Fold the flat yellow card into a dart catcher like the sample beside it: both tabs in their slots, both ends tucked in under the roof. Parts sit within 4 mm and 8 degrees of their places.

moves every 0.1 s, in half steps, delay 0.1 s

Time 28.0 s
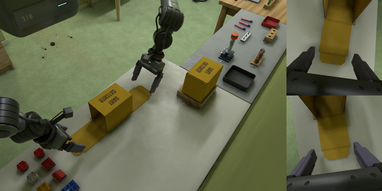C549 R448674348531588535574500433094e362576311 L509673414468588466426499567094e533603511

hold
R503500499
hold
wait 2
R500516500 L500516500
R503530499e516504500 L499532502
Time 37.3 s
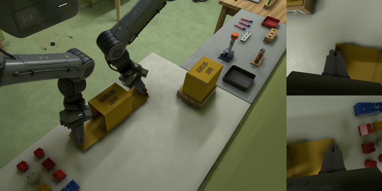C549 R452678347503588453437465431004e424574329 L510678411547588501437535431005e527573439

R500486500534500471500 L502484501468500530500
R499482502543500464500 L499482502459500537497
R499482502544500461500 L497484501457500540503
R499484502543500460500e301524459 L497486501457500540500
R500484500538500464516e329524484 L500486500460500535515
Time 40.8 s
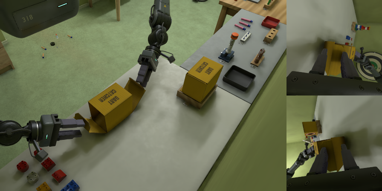C549 R458662354582543538469589467036e339588318 L506662405468543415469411467036e530587526

R526500528505500496500 L474496472495500504500
R522504526506500494500 L477504476493500505500
R518508521507500492500 L483510481492498507500
R514512517508500493500 L485512485491500509500
R513508514509500491500 L485506485491500509500
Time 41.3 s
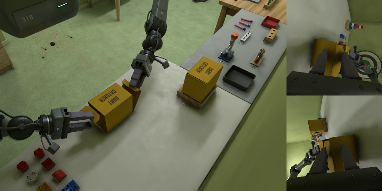C549 R464661361584535541475593472036e346592316 L499661398466535413475407472036e533591519

R511504513509500491500 L486502488491500509500
R509502512513500489500 L486500488487500511500
R508502511517500486506 L488500489485500515506e504522477
R506502510518500485500 L490500492481500517500
R505502507519500483500 L494502494481500517500
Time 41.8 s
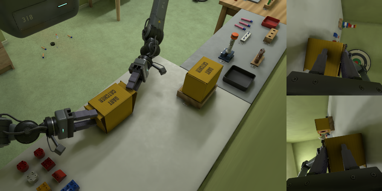C549 R467662364587521544485598484037e350598316 L496662395463521410485403483037e534596514

R505502507518500485500 L494502494484500516500
R507500508514500487500 L495498493486500513500
R506498506 L494498494492500507500
R504500502502500496500 L497498496496500503500
R502498501
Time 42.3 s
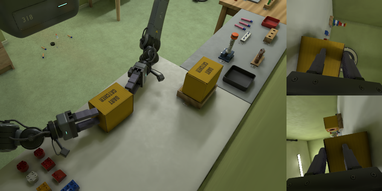C549 R469662366589504546497600497042e353606317 L494662393461504408497400496043e533603510

hold
hold
hold
R502500501500500500510 L498500499500500500510
hold
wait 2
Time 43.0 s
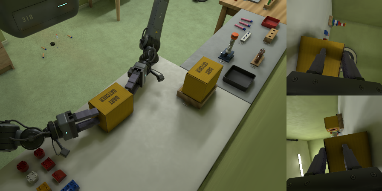C549 R469662366589504545497600497043e354606317 L494661393461504408498400497046e533604510

R501502503
hold
R493500496500500500540 L504498505500500500540
R482498483500500500540 L517496519500500500540
R470486468494500506528e465462497 L530486532506500494528
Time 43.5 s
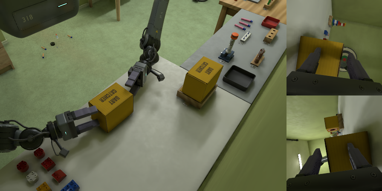C549 R468661365589503546498600497073e353606317 L495661394461504408498400497074e533603511

R461466456484500516500e441424495 L540468543518500485500
R459452450473500524500e422412505 L544452545526500478500
R459446455469498527500 L543446546531500473500
R462450461472498526500 L536450543528500474500
R469460469480500521500 L528460532520502479500
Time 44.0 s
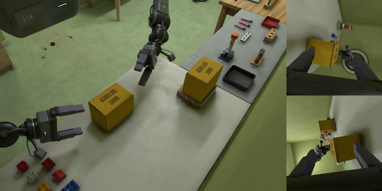C549 R457650353586528543480595478094e336588319 L506650406465528411480405478094e528587529

R481476480486500513500 L519476520514502487500
R493490492
L502498501
L500500500500500500500
L500500500
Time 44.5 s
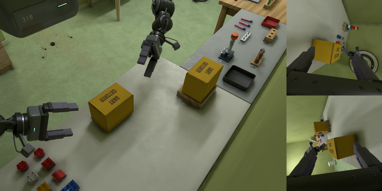C549 R454646350583539540472591470094e328583323 L509646409467538414473409470094e524582537

hold
hold
hold
hold
hold
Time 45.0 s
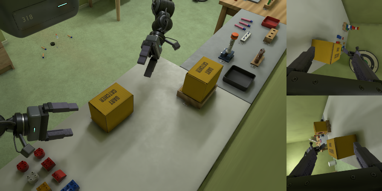C549 R454646350583538540472591470094e328583323 L509646409467538414472409470094e523582537

hold
hold
hold
hold
hold
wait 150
done
